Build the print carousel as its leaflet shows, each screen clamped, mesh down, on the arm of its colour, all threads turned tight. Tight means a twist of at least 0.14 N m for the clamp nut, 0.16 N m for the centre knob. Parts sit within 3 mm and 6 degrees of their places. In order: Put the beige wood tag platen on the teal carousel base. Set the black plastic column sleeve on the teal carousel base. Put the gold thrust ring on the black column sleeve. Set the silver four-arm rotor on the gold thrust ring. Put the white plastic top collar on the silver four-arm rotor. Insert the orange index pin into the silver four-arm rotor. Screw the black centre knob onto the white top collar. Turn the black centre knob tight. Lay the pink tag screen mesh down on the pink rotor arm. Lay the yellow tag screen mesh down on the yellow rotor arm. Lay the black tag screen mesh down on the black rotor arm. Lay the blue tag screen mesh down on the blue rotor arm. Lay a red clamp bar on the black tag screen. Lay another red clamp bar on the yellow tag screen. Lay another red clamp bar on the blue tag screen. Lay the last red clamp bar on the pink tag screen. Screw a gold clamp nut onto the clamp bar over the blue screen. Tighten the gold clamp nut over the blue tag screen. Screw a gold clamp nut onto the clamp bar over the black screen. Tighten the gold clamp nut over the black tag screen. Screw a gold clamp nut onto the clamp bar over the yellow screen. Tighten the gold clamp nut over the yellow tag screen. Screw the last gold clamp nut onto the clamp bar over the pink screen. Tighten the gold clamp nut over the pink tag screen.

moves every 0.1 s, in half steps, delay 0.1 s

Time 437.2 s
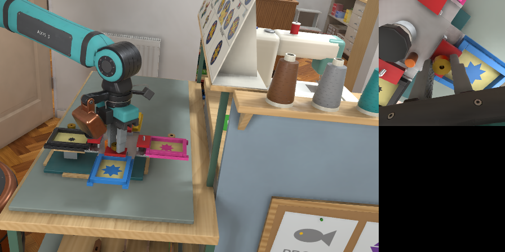C527 R471633461500600500559500419025

R497498501500512500500
R497498501500428500512
R497498501500376500500
R497498501500354500500
R498496503500346500500
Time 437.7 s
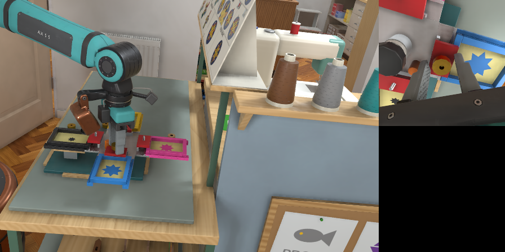C527 R471633461500600500565500424037

R497496503499344499500
R497496502499344498500
R498496501499344498500
R498496500500344500500
R498496502500342500500
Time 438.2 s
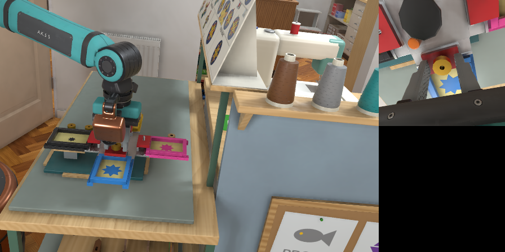C527 R471633461500600500599500515037

R498496501500342500500
R497496501501342498500
R497496500501344498500
R498498501502344499500
R498498501500344500500
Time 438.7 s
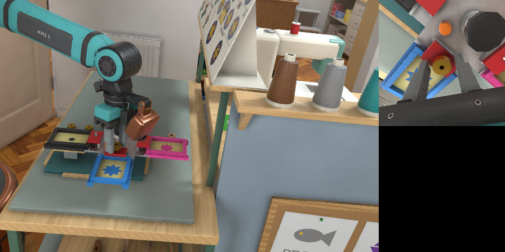C527 R471633461500600500538500592037

R499498502500344500500
R498496502500344500500
R498496502500344500500
R497496501500344500500
R497496501500344500500
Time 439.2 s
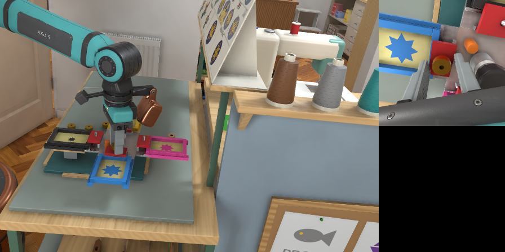C527 R471633461500600500442500581037

R497496500500344500500
R498496501500342500500
R498496501500342500500
R499498502500342500500
R498498502500344500500
